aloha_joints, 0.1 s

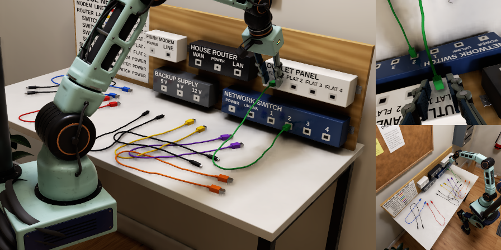R joints 3 27 9 81 4 43 -18, 698 81 992, 47 16 -87, -34 94 -1, 32. Torso joints 228. Base. Camera -345 -1007 1492, 52 75 -41, 83 -55 4
[0.046, 0.472, 0.164, 1.414, 0.068, 0.754, -0.307, 0.23, 0.228, 0.000, 0.000, 0.000]

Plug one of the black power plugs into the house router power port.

[0.060, 0.417, 0.166, 1.454, 0.078, 0.772, -0.308, 0.23, 0.228, 0.000, 0.000, 0.000]
